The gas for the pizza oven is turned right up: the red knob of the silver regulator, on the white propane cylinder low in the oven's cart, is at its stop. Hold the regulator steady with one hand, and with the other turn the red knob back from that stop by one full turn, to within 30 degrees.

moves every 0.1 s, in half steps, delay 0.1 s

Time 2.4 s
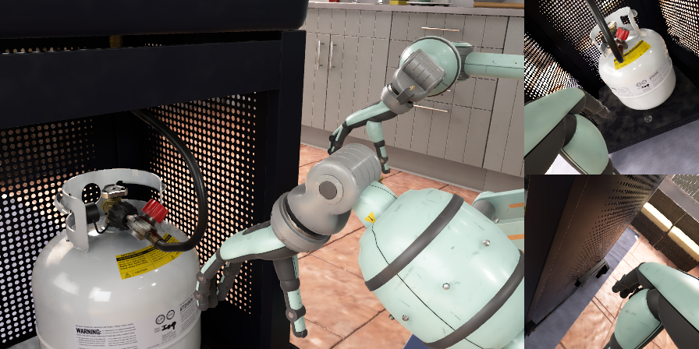C520 R548584499500600500416500555096t515488623i521606624m504606625r487607622e608538558 L499594380500600501583500445096t515512623i521394624m504394625r487393622e580587335

Li498500500m500513500r500505501
Li496500500m500539491r500528499
Li495500500m501557468r501560478
Lm502547454r502559452
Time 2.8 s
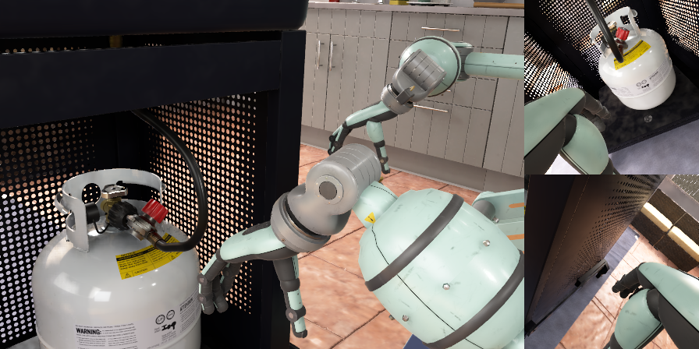C520 R548584499500600500416500555096t515488623i521606624m504606625r487607622e608538558 L499594380500600501583500445083t515512623i517394624m504433615r486425619e580587335

Li498500500m502523459r504535447
Lr502508469
Lr500501491
Lr500500496
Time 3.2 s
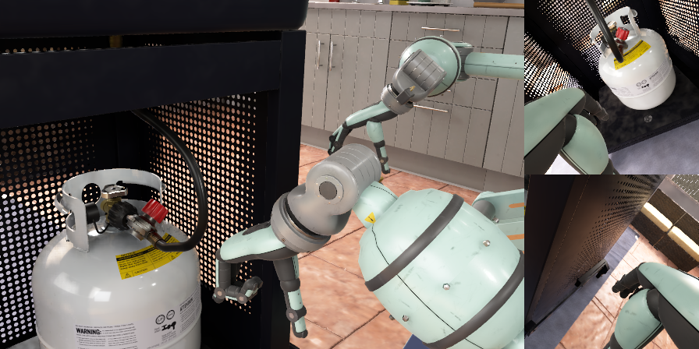C520 R548584499500600500416500555096t515488623i521606624m504606625r487607622e608538558 L499594380500600501583500445072t515512623i516395624m506456575r490460570e580587335

L496504506501500502500t500498501i500503501
L486512519504498505500t500494502i499506502
L475522534505498507500t500491501i499509501
L466530549508496510500t500489501i500510501
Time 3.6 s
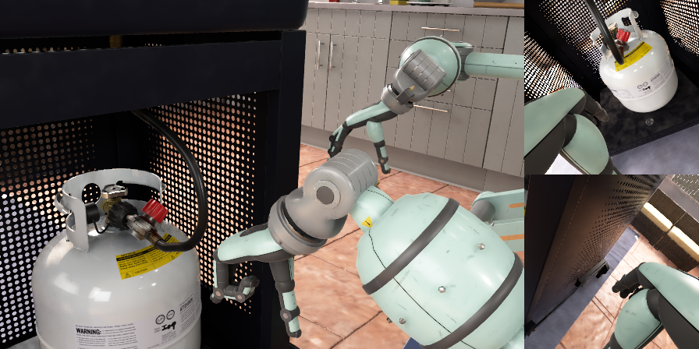C520 R548584499500600500416500555096t515488623i521606624m504606625r487607622e608538558 L496596384497600503584504446064t515507625i515401626m506456574r490460566e579588337

L465532562511492511500t500489500i500510500
L473532572512490508500t500490500i500510500
L482530577511488506500t500490500i500511500
L492526581512486504500t500489500i500510500
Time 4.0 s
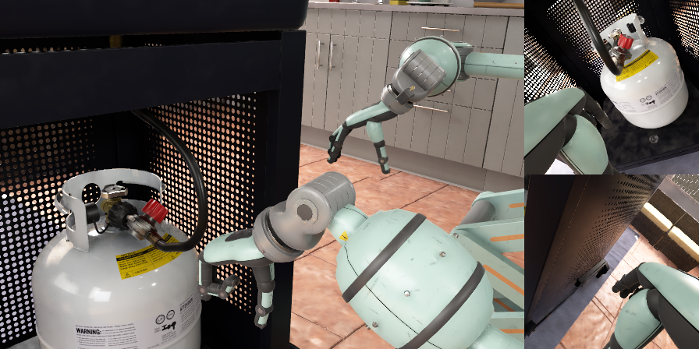C520 R548584499500600500416500555096t515488623i521606624m504606625r487607622e608538558 L490603399491599510587513452044t515494625i515414626m506456574r490460566e576594343

L499524582513484499500t500490500i500510500
L501522582512484497500t500491500i500510500e487538553
L503520581512484497500t500491500i500505500
L504518585512484497500i500505500
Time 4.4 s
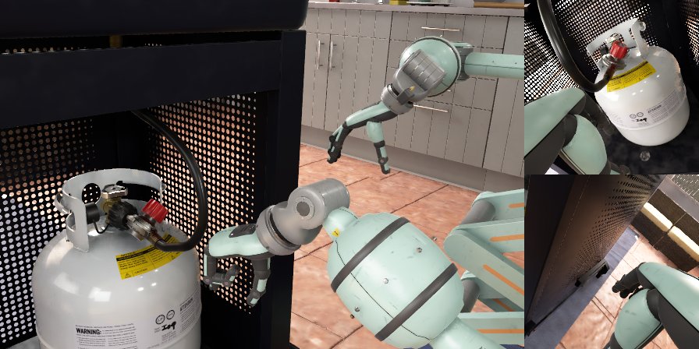C520 R548584499500600500416500555096t515488623i521606624m504606625r487607622e608538558 L490608417491598518592515464027t515482625i515426626m506456574r490460566e573601354

L504516583512484497500t500495499i501509499m500500499
L499512582514484497500t500501500i500502500m500501500
L492504581516484498500t500500499i500501500
L481494579517484500500t500499500m500500501
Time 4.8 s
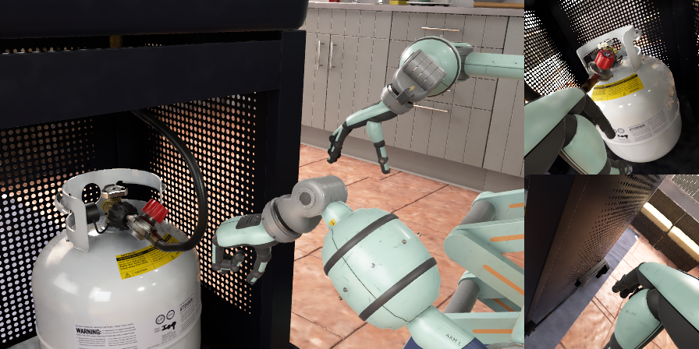C520 R548584499500600500416500555096t515488623i521606624m504606625r487607622e608538558 L490610435490596527596516477021t515479624i515430626m506457574r490460566e571608369

L472484574520486501500t500499500i500499500
L461472563520488502500
L453462554521488504500
L446456543522490506500
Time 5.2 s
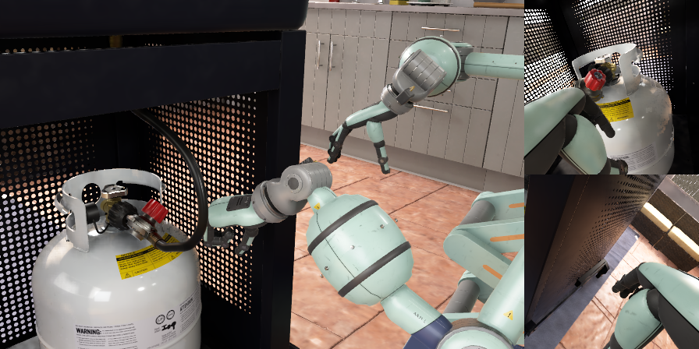C520 R548584499500600500416500555096t515488623i521606624m504606625r487607622e608538558 L482604450486591540598520490021t515478624i516429626m506456575r490460566e565610384

L443452536521494509500
L441448531521494509500
L442448526521494509500
L442448526521494509500
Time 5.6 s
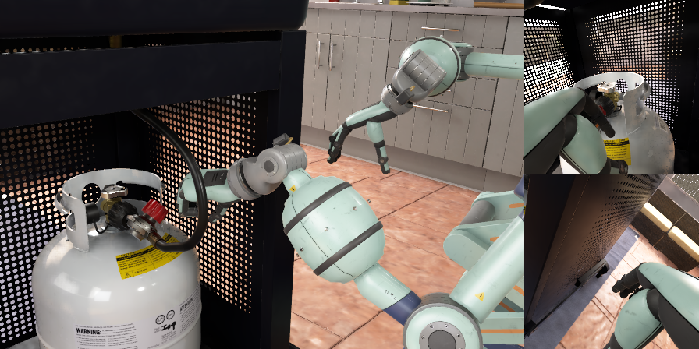C520 R548584499500600500416500555096t515488623i521606624m504606625r487607622e608538558 L469593458479582552596526498021t515478624i516429626m506456575r490460566e558607393

L447452524518494508500
L457464517513496505500
L472476511509498505500
hold
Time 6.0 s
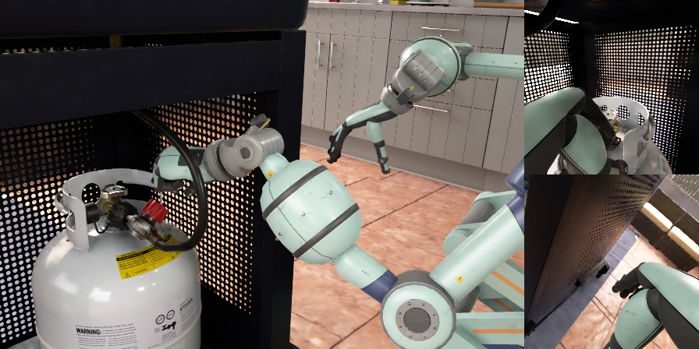C520 R548584499500600500416500555096t515488623i521606624m504606625r487607622e608538558 L459584462474576560595530504021t515478624i516429626m506456575r490460566e552604399

hold
hold
L495504504
L493508509
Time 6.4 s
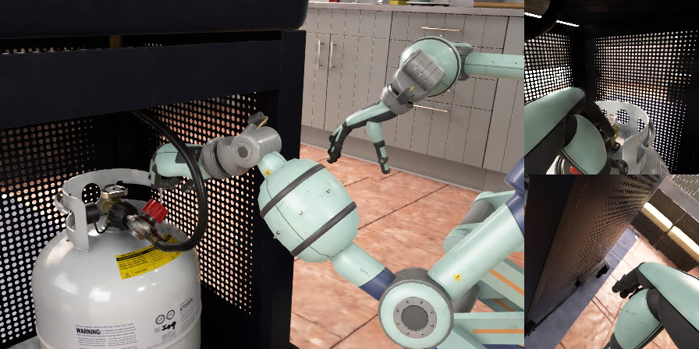C520 R548584499500600500416500555096t515488623i521606624m504606625r487607622e608538558 L459584463473575560595531504021t515478624i516429626m506456575r490460566e552604400

L491510515
L488512518
L486514519
L488516518
